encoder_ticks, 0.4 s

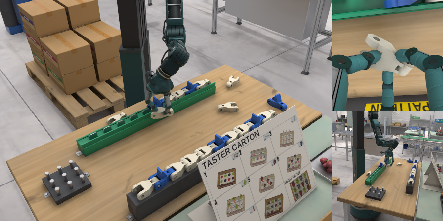R joints 81 26 80 -41 -101 -99, 76 -455 113, 0 -3 -100, 99 14 0, 27, tips 0 -21 152, 19 11 152, -19 11 152. Torso joints 811. Base. Camera 262 -1548 921, -12 80 -59, 99 13 -4
2974,2344,2960,1579,897,920,27,0,-21,152,19,11,152,-19,11,152,811,0,0,2048

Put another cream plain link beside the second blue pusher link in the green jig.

3036,2260,3118,1623,1004,671,12,0,-8,146,3,1,143,-4,2,144,811,0,0,2048
